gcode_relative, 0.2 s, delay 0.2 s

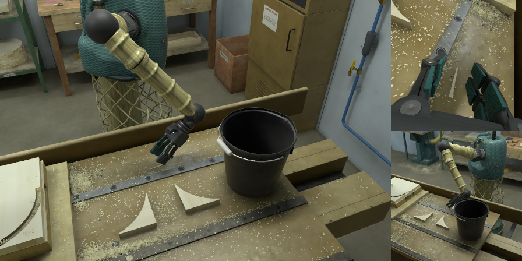R 507 -637 68, -45 -58 -68, -79 61 0, 47. Camera 1071 -1538 1052, -32 71 -63, 91 40 0

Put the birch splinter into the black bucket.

G91 G1 X0.1 Y0.1 Z0.0
